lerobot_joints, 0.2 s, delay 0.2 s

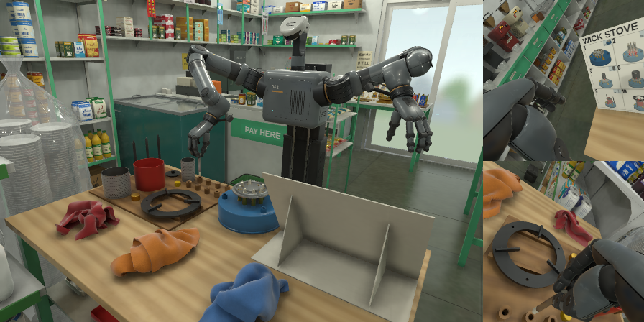R joints 106 76 -113 120 -120 61 -84, 511 -197 178, 1 -1 -100, 94 -33 1, 0, tips 17 39 123, 24 55 124, 6 56 124, -13 41 60. L joints 71 139 -74 116 -91 59 -132, 399 522 332, 0 0 -100, -70 -71 0, 96, tips 17 13 122, 29 -106 123, 6 -107 125, -18 -107 121. Torso joints 683. Camera 1417 636 579, -78 -53 -33, -57 82 2
{"right_j1.pos": 106.2, "right_j2.pos": 75.8, "right_j3.pos": -112.8, "right_j4.pos": 120.4, "right_j5.pos": -120.2, "right_j6.pos": 61.4, "right_j7.pos": -83.5, "right_grip.pos": 0, "right_thumb_x.pos": 17.3, "right_thumb_y.pos": 39.0, "right_thumb_z.pos": 123.3, "right_index_x.pos": 24.2, "right_index_y.pos": 55.1, "right_index_z.pos": 124.2, "right_middle_x.pos": 5.6, "right_middle_y.pos": 55.7, "right_middle_z.pos": 124.4, "right_ring_x.pos": -13.3, "right_ring_y.pos": 40.7, "right_ring_z.pos": 59.9, "left_j1.pos": 70.8, "left_j2.pos": 138.5, "left_j3.pos": -74.4, "left_j4.pos": 116.3, "left_j5.pos": -91.3, "left_j6.pos": 59.2, "left_j7.pos": -131.8, "left_grip.pos": 100, "left_thumb_x.pos": 16.8, "left_thumb_y.pos": 12.6, "left_thumb_z.pos": 122.0, "left_index_x.pos": 29.1, "left_index_y.pos": -106.0, "left_index_z.pos": 123.5, "left_middle_x.pos": 5.6, "left_middle_y.pos": -106.9, "left_middle_z.pos": 124.6, "left_ring_x.pos": -18.0, "left_ring_y.pos": -107.0, "left_ring_z.pos": 121.0, "t1.pos": 683.0}

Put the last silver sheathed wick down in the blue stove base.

{"right_j1.pos": 107.9, "right_j2.pos": 61.0, "right_j3.pos": -105.9, "right_j4.pos": 116.6, "right_j5.pos": -115.2, "right_j6.pos": 68.9, "right_j7.pos": -76.7, "right_grip.pos": 0, "right_thumb_x.pos": 17.3, "right_thumb_y.pos": 47.5, "right_thumb_z.pos": 120.3, "right_index_x.pos": 24.2, "right_index_y.pos": 50.6, "right_index_z.pos": 123.2, "right_middle_x.pos": 5.6, "right_middle_y.pos": 51.3, "right_middle_z.pos": 122.5, "right_ring_x.pos": -13.4, "right_ring_y.pos": 42.2, "right_ring_z.pos": 56.9, "left_j1.pos": 70.8, "left_j2.pos": 138.5, "left_j3.pos": -74.5, "left_j4.pos": 116.2, "left_j5.pos": -91.3, "left_j6.pos": 59.1, "left_j7.pos": -131.8, "left_grip.pos": 100, "left_thumb_x.pos": 16.8, "left_thumb_y.pos": 12.6, "left_thumb_z.pos": 122.0, "left_index_x.pos": 29.1, "left_index_y.pos": -106.0, "left_index_z.pos": 123.5, "left_middle_x.pos": 5.6, "left_middle_y.pos": -106.9, "left_middle_z.pos": 124.6, "left_ring_x.pos": -18.0, "left_ring_y.pos": -107.0, "left_ring_z.pos": 121.0, "t1.pos": 683.4}
